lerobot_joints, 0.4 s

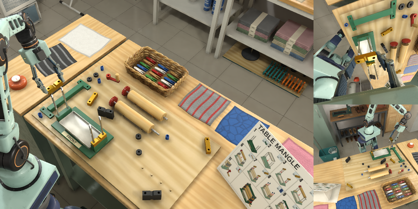R joints -6 16 22 107 -21 76 -35, 396 85 256, -12 -35 -93, 95 -32 0, 75. Torso joints 415. Base. Camera -270 -619 1253, 58 20 -79, 37 -93 3
{"j1.pos": -6.2, "j2.pos": 15.6, "j3.pos": 21.6, "j4.pos": 106.8, "j5.pos": -21.0, "j6.pos": 76.2, "j7.pos": -35.3, "grip.pos": 55, "t1.pos": 414.7, "forward.pos": 0.0, "left.pos": 0.0, "turn_left.pos": 0.0}

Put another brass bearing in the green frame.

{"j1.pos": -5.8, "j2.pos": 15.3, "j3.pos": 21.4, "j4.pos": 108.4, "j5.pos": -21.2, "j6.pos": 74.9, "j7.pos": -35.4, "grip.pos": 48, "t1.pos": 414.8, "forward.pos": 0.1, "left.pos": 0.0, "turn_left.pos": 0.0}
